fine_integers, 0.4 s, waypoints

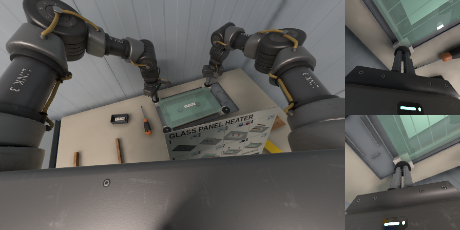R 659 -275 902, 0 0 -100, -4 100 0, 8. L 554 71 903, 1 0 -100, -89 47 -1, 8. Base. Camera 116 -4 1454, 49 -3 -87, -6 -100 0
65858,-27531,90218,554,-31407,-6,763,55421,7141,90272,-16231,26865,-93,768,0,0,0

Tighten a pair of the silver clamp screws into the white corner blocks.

65879,-27537,90193,4055,-31146,-2,2263,55422,7124,90380,-19100,24902,-85,2268,-15,0,0
